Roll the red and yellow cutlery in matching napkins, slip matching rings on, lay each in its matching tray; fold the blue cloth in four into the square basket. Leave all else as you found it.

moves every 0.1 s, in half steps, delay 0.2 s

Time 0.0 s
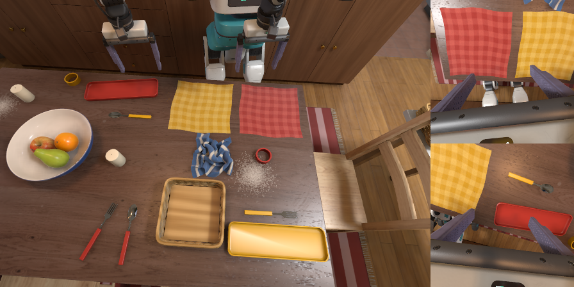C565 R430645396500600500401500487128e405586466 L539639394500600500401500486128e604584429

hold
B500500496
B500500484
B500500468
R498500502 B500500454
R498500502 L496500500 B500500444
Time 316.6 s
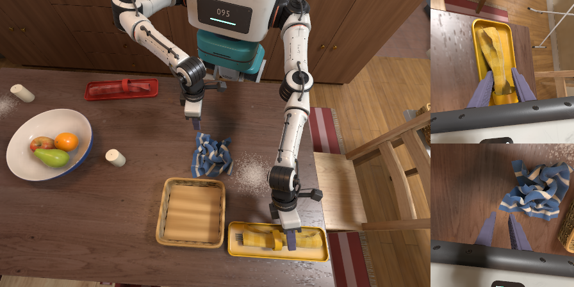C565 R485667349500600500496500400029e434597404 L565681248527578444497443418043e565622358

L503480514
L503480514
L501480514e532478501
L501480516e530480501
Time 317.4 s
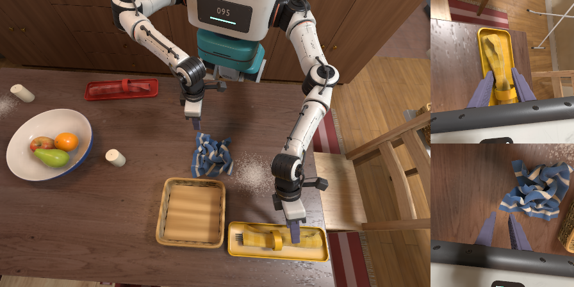C565 R485667349500600500496500400029e434597404 L566673254527578444496442418043e582616358

L501474534510518496500
L500472540512524494500
L498472544514526495500
L498472544514524495500
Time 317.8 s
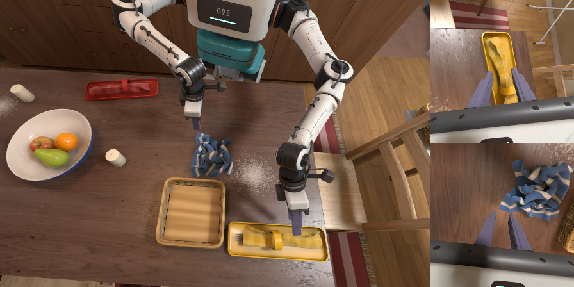C565 R485667349500600500496500400029e434597404 L566667260524580445488446416043e591612360

L498474542514524495500
L500478538512522496500e528480511
L501482526510514498500
L501490516506508498500
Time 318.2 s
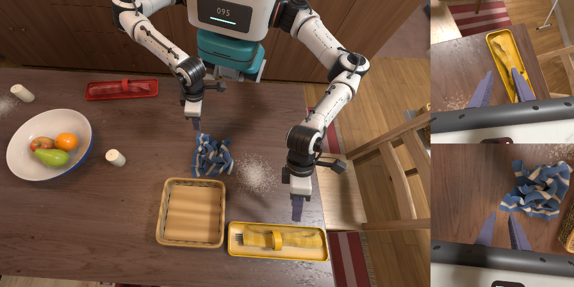C565 R485667349500600500496500400029e434597404 L566661269517585450470456416043e600609363

L500496508
hold
hold
hold
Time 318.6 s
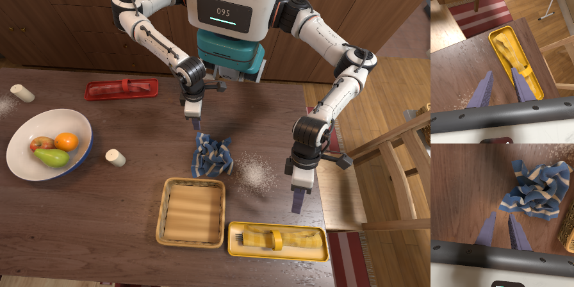C565 R485667349500600500496500400029e434597404 L566658274514587452462460416043e603607364

L498500502502504498500
L496500508502510496500
L491500516504516496500
L489500522504524494500
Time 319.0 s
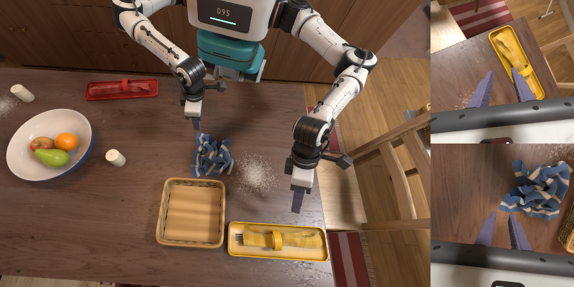C565 R485667349500600500496500400029e434597404 L566658274514587453460461417043e603606364

L487498527506528492500
L487498529506530490497
L487500531506532490500
L487500531508534490500
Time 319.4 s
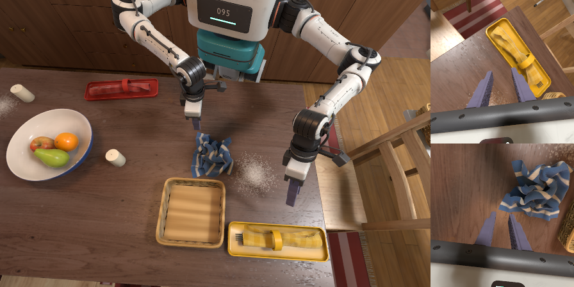C565 R485667349500600500496500400029e434597404 L563658279510588454443467425043e606606366

L487498531508534490500
L485500531508532492500
L487500531508532492500
L487500533506532490500e510490506
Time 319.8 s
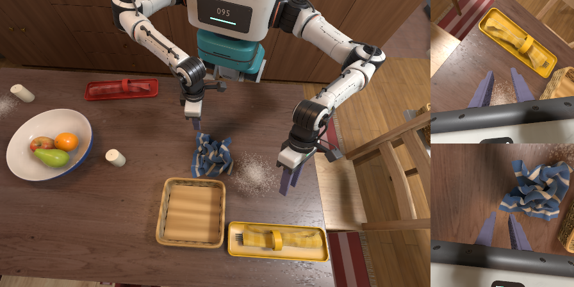C565 R485667349500600500496500400029e434597404 L560658286505590456423475441040e610606368

L487498533506532490500
R500500500 L487498531508532490497
L487500531508532490500
L487500531506532490500
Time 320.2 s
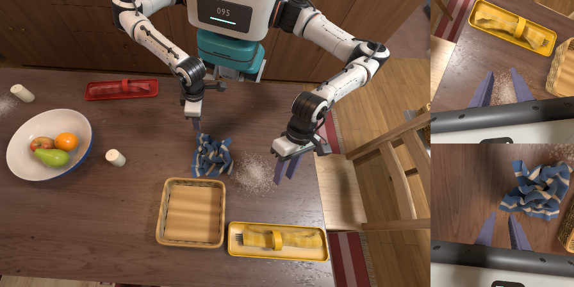C565 R485667349500600500496500400029e434597404 L557657294501592460409484461040e613605369

L487500531506532490500
L487500533508532492500
L487498533508532492500
L489498532508532490500
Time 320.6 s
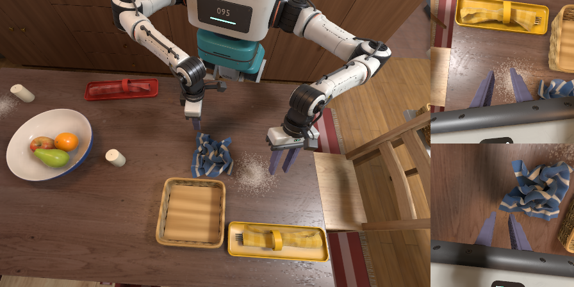C565 R485667349500600500496500400029e434597404 L554657301498594466402493484037e614605370

L487500531506532490500
L485500533506532490497
L485500531506532492500
L481502529506532492500e494492498
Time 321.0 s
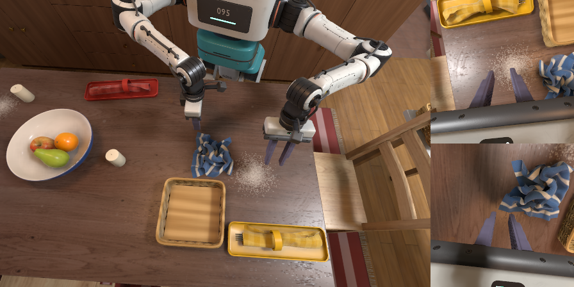C565 R485667349500600500496500400029e434597404 L551657308497596471400500509037e614604370

L479508529506534492500e494492498
L473508529506534494500
L471508529506534496500
L473508527506534496500
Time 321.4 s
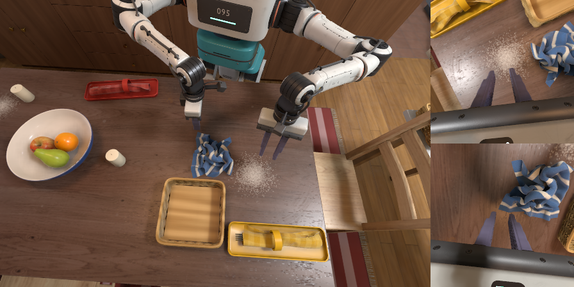C565 R485667349500600500496500400029e434597404 L547658315496597476406505535034e613603370

L473510527506532494500
L471508527504532494500
L471508529504534496500
L473508529504534496500
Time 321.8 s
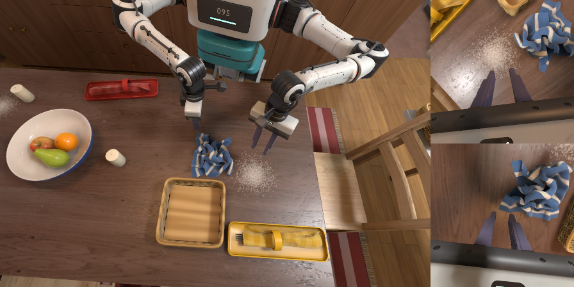C565 R485667349500600500496500400029e434597404 L541660321495598482419506558034e610604368

L473508527506534496500
L471508527506534494497
L473510527504534494500
L473510529504532496500e478494491
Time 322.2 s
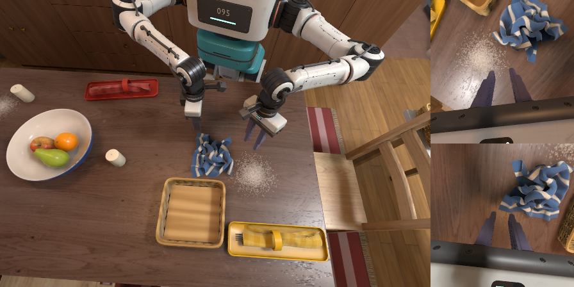C565 R485667349500600500496500400029e434597404 L534662327494599487437506577034e607604366

L473508529506532496497
L473506527504534496500
L473508527504534496500
L473508529506534494500
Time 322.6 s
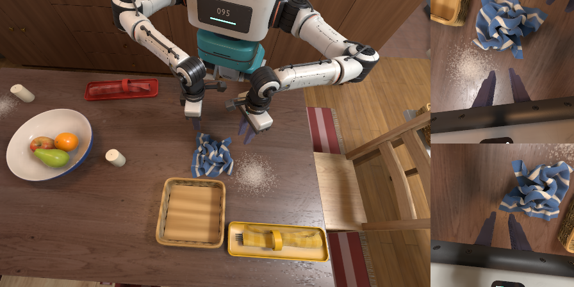C565 R485667349500600500496500400029e434597404 L528664334495600492459505591031e602604364

L473508527506534494500
L473510527504532496500
L477508525504530496500
L479506521504528496500
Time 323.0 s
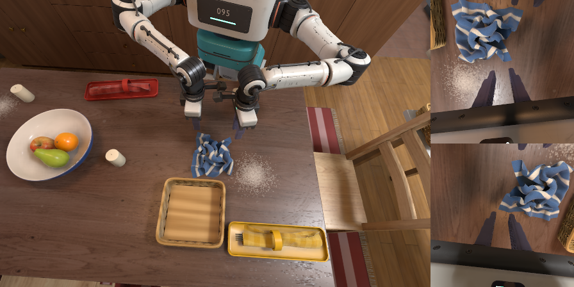C565 R485667349500600500496500400029e434597404 L522666340498600497485502599031e596604362

L485504515502520498500
L492504510502510498500
L496502504
L498500500500502500500
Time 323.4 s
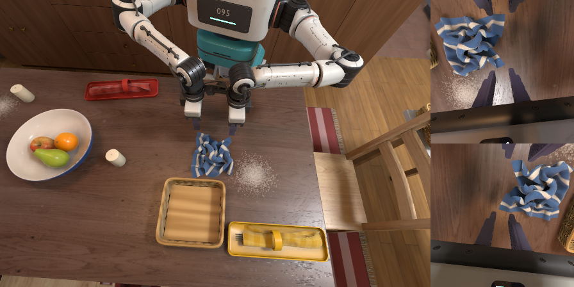C565 R485667349500600500496500400029e434597404 L518667344500600500503500600031e592605361

L500500500
hold
L500500500500498500500
R500504500500502500500 L500504498500496500500
R500508498500504500497 L500508498500492500497
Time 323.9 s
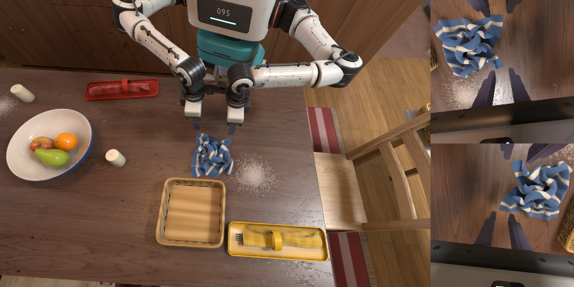C565 R485667349500600500496500400029e434597404 L518667344500600500505500600031e591605360

R500516498500508500500 L498516498500484500500
R502522498500510500500 L498522496500478500500e502502500
R502526496500512500500 L498526494500474500500
R502528496500514500497 L498526492500472500500
